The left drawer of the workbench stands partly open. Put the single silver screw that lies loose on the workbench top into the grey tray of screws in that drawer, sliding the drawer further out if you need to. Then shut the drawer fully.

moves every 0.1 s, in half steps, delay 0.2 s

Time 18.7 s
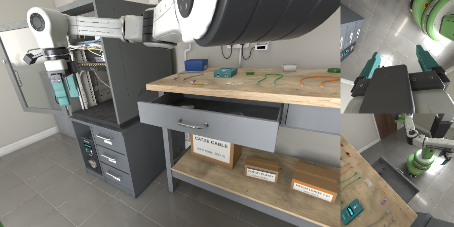C522 R412539395500600500520500402094e493491385

hold
R500494500
R500482500e500482500
R500464498e500466500
R500450498e500454500
R500446500e500450500
R500450500e500452500
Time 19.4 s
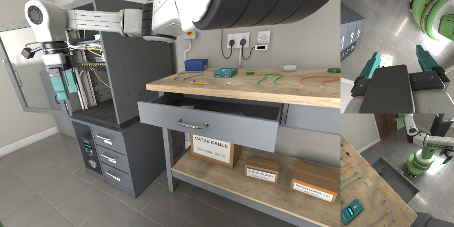C522 R412533395500600500520500402094e493488385

R500456500e500456500
R500460500e500458500
R500470500e500464500
R500486500
hold
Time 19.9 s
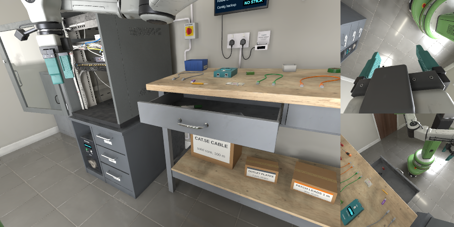C522 R412521395500600500520500402094e493475385

hold
hold
hold
R521510499500504502460
R544524498500508502460e550534508
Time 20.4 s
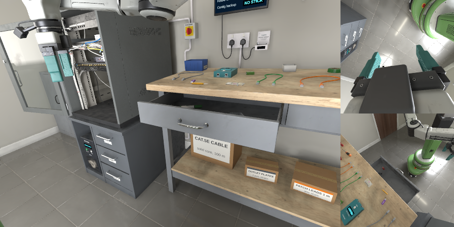C522 R412520395500600500520500402094e493473385

R567540502500514502460
R582548501501516504500
R592554502501518504460
R594554502499518506460
R594556502499518504464
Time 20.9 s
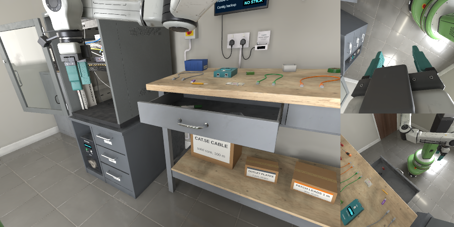C522 R427530395497600501509501400071e508481387

R596554503499518504500e600550479
R596552503499518504500
R598548505499520506500
R599544509499520504500
R601538516501520504500
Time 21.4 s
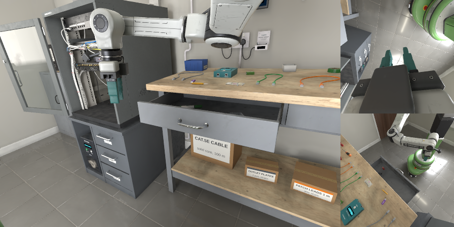C522 R453544396492600501492501400030e535493383

R602530522501520504500
R605522525501518504500e587522445
R604516529501518504500
R603510535501518504500
R602504539501518504500
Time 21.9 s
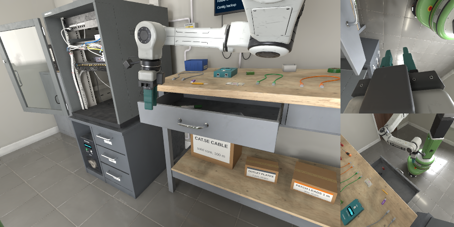C522 R480553401488599503475500403030e561501370

R602502539501518504500
R599512540501522504500
R589528542503524505500e534520453
R563556538503522505500
R534574529503520505500
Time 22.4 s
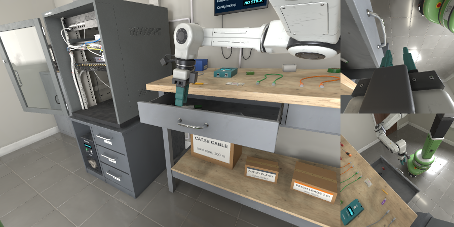C522 R507556412484599507457500410030e579502356

R512570519501514502500
R500550510502510500500
R495526503
hold
hold
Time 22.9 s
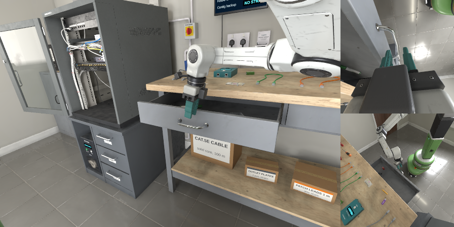C522 R513571418483598511445500417030e579511350

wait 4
R500498500
hold
R498498500
hold
R498502501
R497520503
R492542506
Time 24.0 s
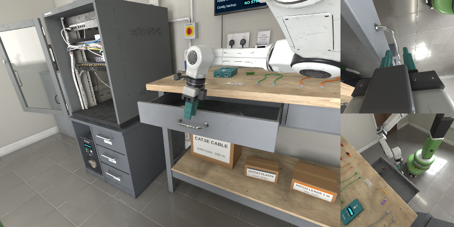C522 R513571418483598511445500417030e579511350

R492552508
R492552508502500500500
R493546504
R493538504
R495522503
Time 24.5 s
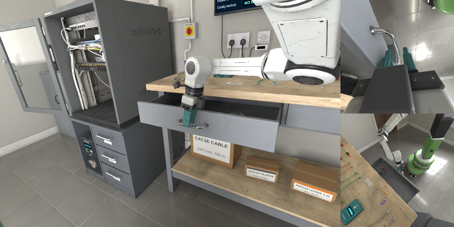C522 R511582419483598511445500417030e575515350

hold
hold
R500498500500500500470
hold
hold
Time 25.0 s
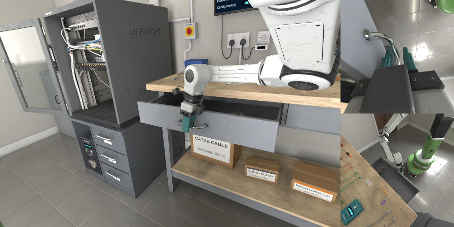C522 R510587420483598512445500417030e573517350

hold
hold
hold
R497498495
R485498478e500510490
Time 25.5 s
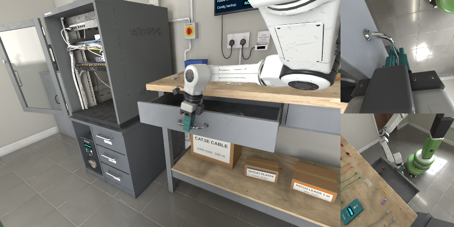C522 R511587420483598512444500417012e573517350

R472498456
R453498431
R448498424
R456498436
R468498453
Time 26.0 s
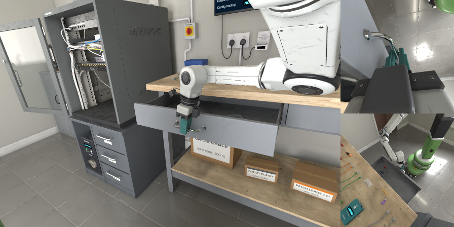C522 R506587413484598514444502417012e574519348

R476498463
R479498468495496503518
R484498473
hold
hold
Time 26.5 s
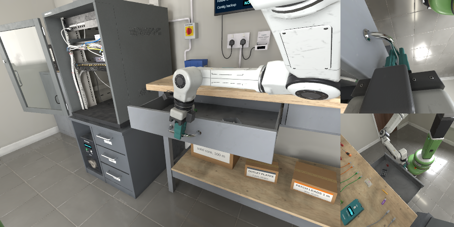C522 R500587405483598513444502417012e574521345

hold
hold
R498500500
hold
hold
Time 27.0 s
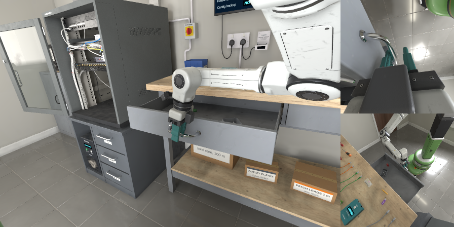C522 R499587403482598512445500417030e574522345

hold
R505476497
R510450494
R514422491
R517406490500500500497e526464502
R526404496500498498500e528460505
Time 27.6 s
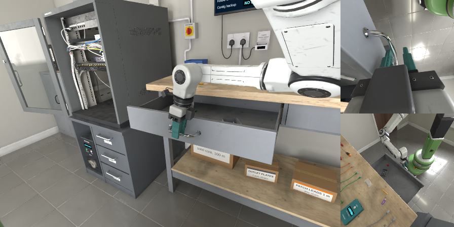C522 R500583403482598512445500417030e576520345

R534414504499492498500e527454509
R539440516498480493500e519452515
R541466524498470489500
R545480536497466487500
R552484539497464487500
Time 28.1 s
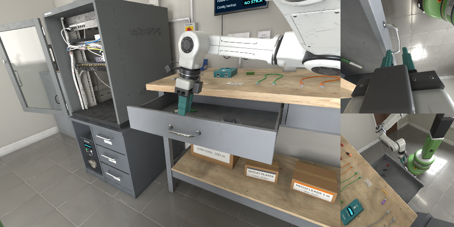C522 R508560403484598510451501413027e583508347

R554486542497464489500
R554486542498464489500
R553486544499464487500
R555486544499464487500
R555486544497464487500
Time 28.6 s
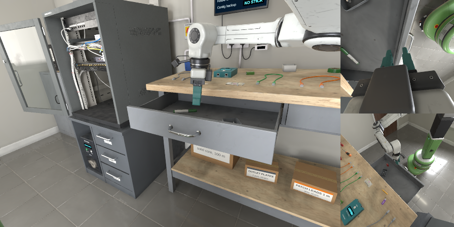C522 R521555413492600504482503402027e584497352

R556486542497464487500
R554486542499464487500
R553486544501464488500
R555486546505464489500
R555486546507464489500e499484506
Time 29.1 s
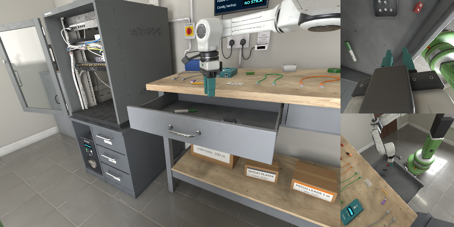C522 R534552424502600501512501401027e583487358

R555486546507464489500
R552486548509464490500
R552486548509464490500
R553486546509464490500
R552486548507464489500
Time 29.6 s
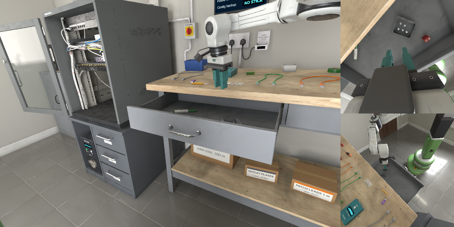C522 R550548437511599509547502412027e582482360

R553486546507464489500
R549488545509464490500
R547490542509464490500
R543492543509464490500
R540494547509466490500
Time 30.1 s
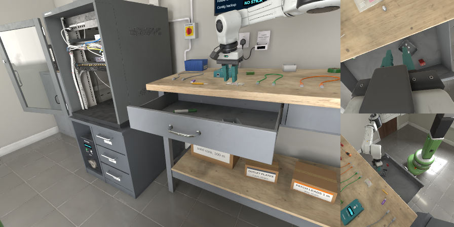C522 R564545450516597520574502433027e582478361

R541500553510466492500
R540506557510468494500
R532508547509474496500
R519506531507482498500
R507502514
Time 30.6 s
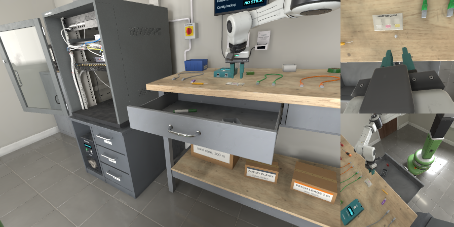C522 R576544463515594532591500459027e579479363

R501500504
hold
hold
hold
R502516507500500500491
R505532514
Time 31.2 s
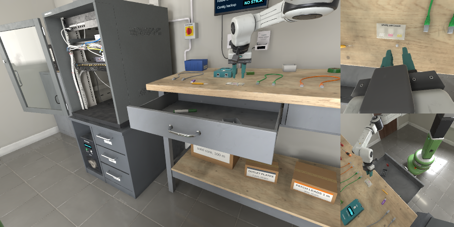C522 R578545467513592536594500466027e578481364

R502536517
R503532515
R503528511
R504524509
R501514506
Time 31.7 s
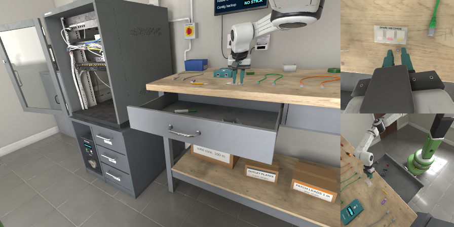C522 R579553471513592536594500467018e573485368

hold
hold
R500498500500500500482
hold
hold
hold
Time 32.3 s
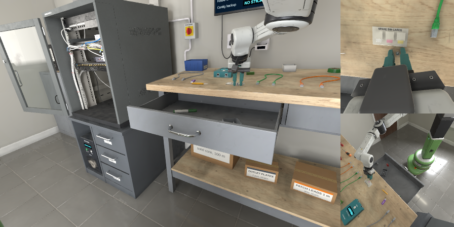C522 R579556472513592536594500467018e570486369

hold
hold
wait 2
R498480491
R494458482498498500500
R487448460496494501500
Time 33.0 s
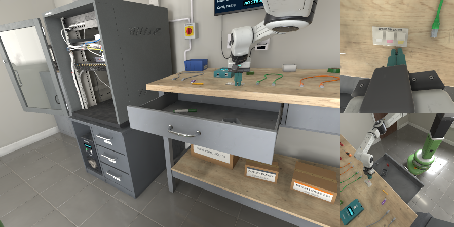C522 R579556472513592536594500467004e570486370

R478456437491490504500
R473474415487488503500
R466494403485486504500e556502439
R465508397485486504500
R466514395485486504500
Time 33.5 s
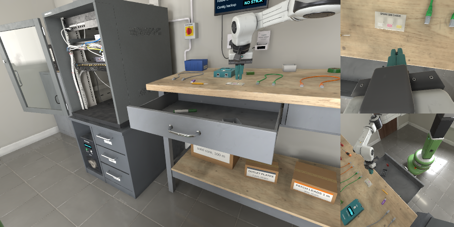C522 R576546462510594533596500471004e583480360

R466520395483484504500
R467528399481484504500
R473546417481484504500
R478560439483484504500
R486558466485488503500
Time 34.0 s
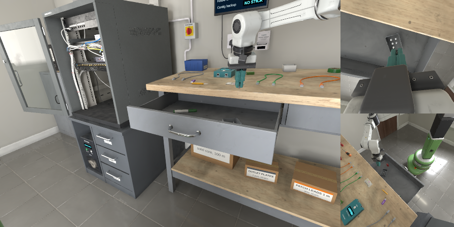C522 R566550432503598519599499486004e594482345

R495542488492492500500
R499524498496496499500
hold
hold
hold
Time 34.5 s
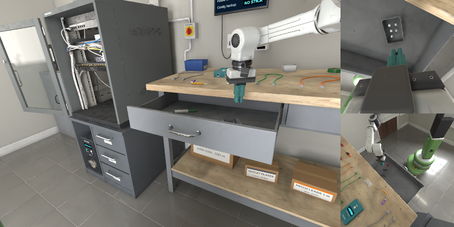C522 R563562424501600509600500495004e594488343

R501524504
R502550511500500502500
R501576513
R503586513
R502584511
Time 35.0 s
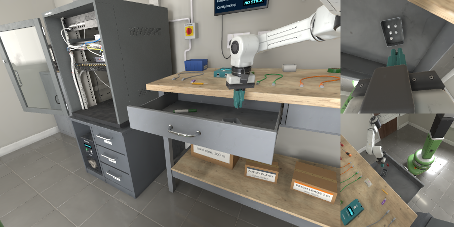C522 R564569425500600508600500495004e592491344

R500570508
R499552506
R501538502
R500532502
R500528502500500500510e489522502
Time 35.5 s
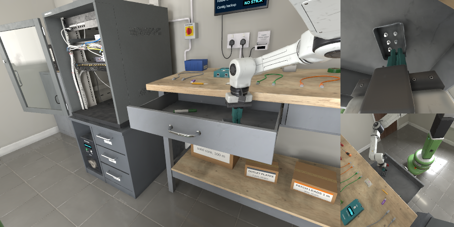C522 R564587428500600508600500495004e586501348

R500518502500500500506
hold
hold
hold
hold
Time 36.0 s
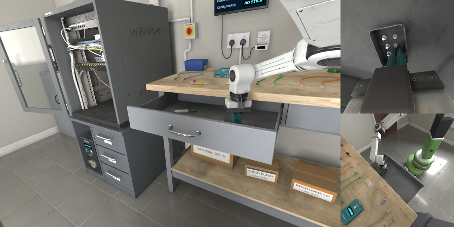C522 R564593428500600509600500495009e584505348

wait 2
R500476498
R499454496
R499440494
R498434491
R494420484500504500500
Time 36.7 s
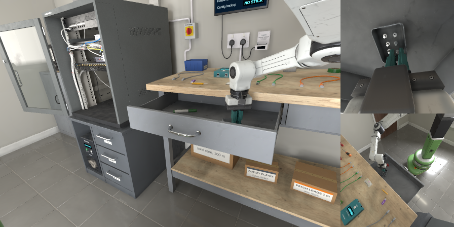C522 R564588428500600509600500495010e586502348

R485410478500508500500
R458420471502514499500
R432442467502518499500e512476493
R410468464502522499500e499494504
R400486463502524499500e488504518
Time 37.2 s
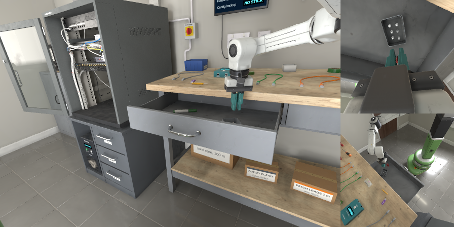C522 R560568423501599510599500489010e593491344

R394494462504526501500
R393494464504526501500
R393494464502526499500
R392496464502524499500e458518545
R396504461504524499500e453528542
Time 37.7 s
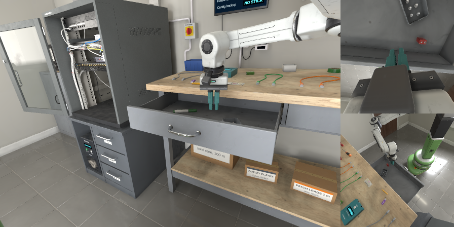C522 R534563413504599513595500468010e589491348

R399516457504522499500e449532541
R404532454502518499500e443538540
R412546454502514500500
R436564466500510500500
R462576478500506500500
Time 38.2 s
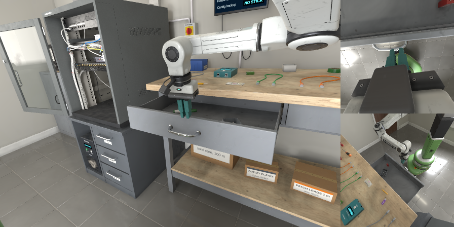C522 R506566402509599514586500450010e576498360

R483580492
R497570503e489538487
R510544517
R520518527
R531504542507500496500
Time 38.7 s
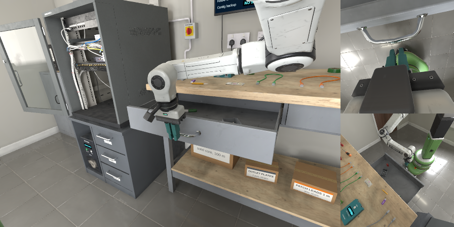C522 R497585397510598514584500445010e567510361

R538502556514500491500
R559502588522502487500
R569504605524502485500
R574502610525502483500
R574502610527500484500e498486510
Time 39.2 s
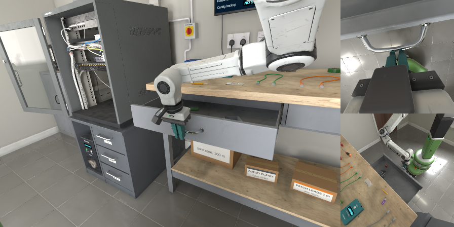C522 R504588408514597521584500446010e568508362

R575500609527500484500e496488509
R575500609525500483500e491490512
R573498608525500483500e487492513
R573496608525500483500
R573496606524500485500
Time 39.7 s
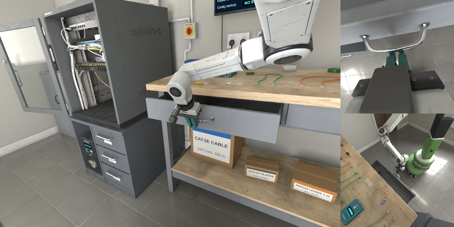C522 R521589434526588540584500445011e567504365

R571494606522500487500
R567492598519500488500
R561492587515500489500
R546490567512500493500e469486525
R533490549e476482521
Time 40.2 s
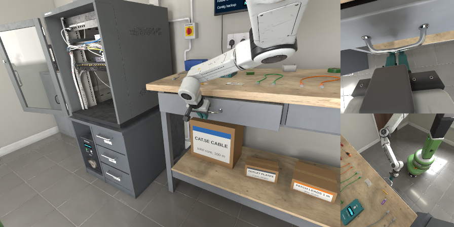C522 R537590458536575555584500445011e560504369

R524488537505500497500
R523488532
R522488530
R522488528
R516488520
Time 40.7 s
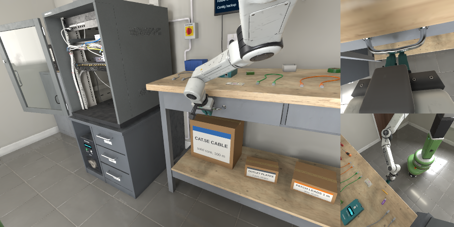C522 R543590468538572558583500445011e555502373

hold
hold
R506488508
R508488510
R511488515
R514488518
